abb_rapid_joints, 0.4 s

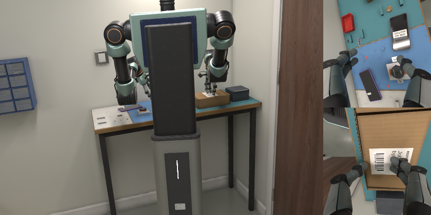R joints 31 -1 73 -2 -107 -18, 565 -238 91, -6 -2 -100, 95 31 -6, 52, tips 0 -32 146, 12 38 147, -12 37 147. L joints 7 -1 109 21 -94 1, 521 146 130, 35 -37 -86, -93 0 -37, 90, tips 0 55 145, 12 -53 147, -12 -53 147. Torso joints 837. Base. Camera -1322 -21 639, 95 6 -32, 3 -100 -8
T_ROB_R: MoveAbsJ [31.3,-0.6,73.0,-1.7,-107.3,-18.0], vmax, fine, tool0;
T_ROB_R: g_MoveTo 52.1;
T_ROB_R: Set_thumb [0.0,-31.7,145.5];
T_ROB_R: Set_index [11.5,37.7,147.3];
T_ROB_R: Set_middle [-11.5,37.3,147.2];
T_ROB_L: MoveAbsJ [7.2,-0.8,108.8,21.3,-93.8,1.3], vmax, fine, tool0;
T_ROB_L: g_MoveTo 90.3;
T_ROB_L: Set_thumb [0.0,54.6,145.3];
T_ROB_L: Set_index [11.5,-52.7,146.7];
T_ROB_L: Set_middle [-11.5,-52.9,146.9];
Set_torso [837.0];
Set_base [0.0,0.0,0.0];

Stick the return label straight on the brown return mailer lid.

T_ROB_R: MoveAbsJ [30.3,-0.3,75.0,-1.0,-107.0,-18.0], vmax, fine, tool0;
T_ROB_R: g_MoveTo 44.4;
T_ROB_R: Set_thumb [0.0,-31.4,145.5];
T_ROB_R: Set_index [11.5,29.8,146.5];
T_ROB_R: Set_middle [-11.5,30.3,146.2];
T_ROB_L: MoveAbsJ [7.2,-0.9,108.8,21.2,-93.8,1.3], vmax, fine, tool0;
T_ROB_L: g_MoveTo 90.5;
T_ROB_L: Set_thumb [0.0,53.9,145.2];
T_ROB_L: Set_index [11.5,-53.1,146.7];
T_ROB_L: Set_middle [-11.5,-53.3,146.9];
Set_base [-0.1,-0.1,0.0];
